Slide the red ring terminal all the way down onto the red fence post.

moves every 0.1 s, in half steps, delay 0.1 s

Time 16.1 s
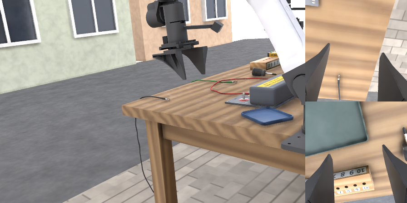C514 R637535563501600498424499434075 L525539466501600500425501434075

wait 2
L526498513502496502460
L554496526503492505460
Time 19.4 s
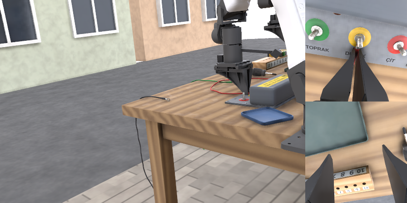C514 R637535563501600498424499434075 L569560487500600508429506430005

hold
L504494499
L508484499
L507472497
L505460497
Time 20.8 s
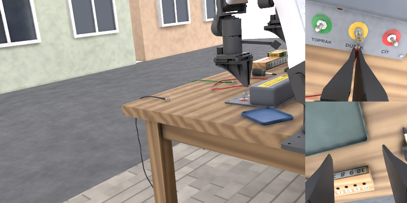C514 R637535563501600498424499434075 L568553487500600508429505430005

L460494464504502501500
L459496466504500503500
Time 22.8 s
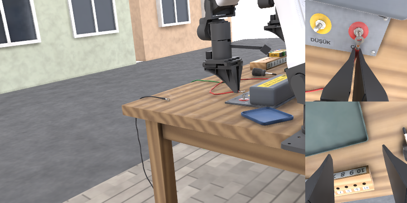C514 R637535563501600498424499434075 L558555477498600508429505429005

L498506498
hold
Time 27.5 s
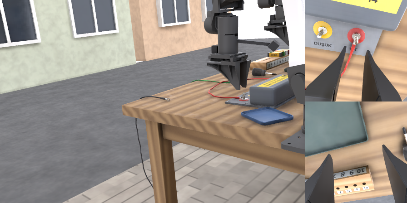C514 R637535563501600498424499434075 L560550475496599511429504430030

L491468515
L494486509499500496500
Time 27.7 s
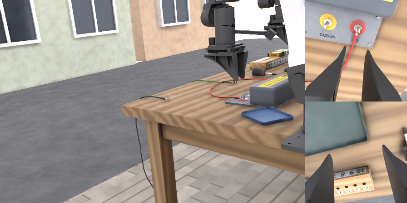C514 R637535563501600498424499434075 L560545476497600509429504430030

L497494504
hold
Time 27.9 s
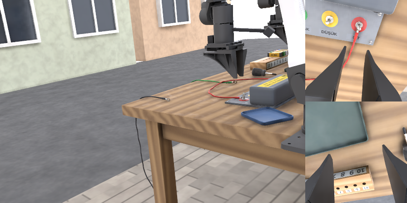C514 R637535563501600498424499434075 L559544477498600509429505430030

hold
hold
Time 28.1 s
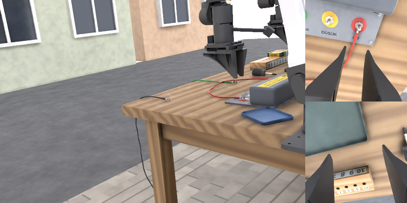C514 R637535563501600498424499434075 L559544477498600509429505430030

hold
hold
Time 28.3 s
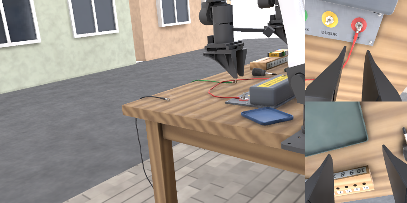C514 R637535563501600498424499434075 L559544477498600509429505430030

hold
hold
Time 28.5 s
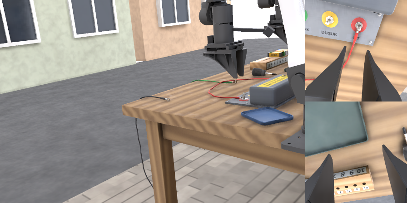C514 R637535563501600498424499434075 L559544477498600509429505430030

hold
hold
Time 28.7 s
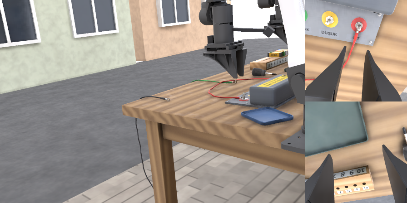C514 R637535563501600498424499434075 L559544477498600509429505430030

done
